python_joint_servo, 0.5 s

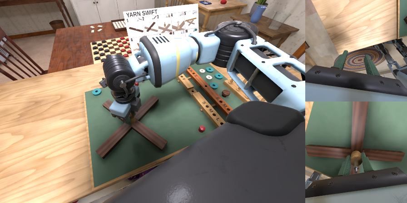R joints 119 30 -96 111 -93 85 -139, 451 -92 859, 0 0 -100, 64 -77 0, 30. L joints 137 71 -86 118 105 -105 10, 415 354 1026, 0 0 -100, -63 -77 0, 50. Torso joints 372. Base. Head -30 51. Camera 192 -38 1267, 54 -32 -78, -51 -86 0
right.servo_j([2.077, 0.515, -1.669, 1.932, -1.619, 1.476, -2.418])
right.gripper.move(0.030)
left.servo_j([2.394, 1.239, -1.506, 2.055, 1.831, -1.835, 0.168])
left.gripper.move(0.050)
torso.move(0.372)
base.move(0.000, 0.000, 0.000)
head.move(-0.530, 0.896)

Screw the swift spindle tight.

right.servo_j([2.060, 0.514, -1.657, 1.932, -1.632, 1.487, -1.791])
right.gripper.move(0.001)
left.servo_j([2.394, 1.239, -1.505, 2.054, 1.831, -1.836, 0.167])
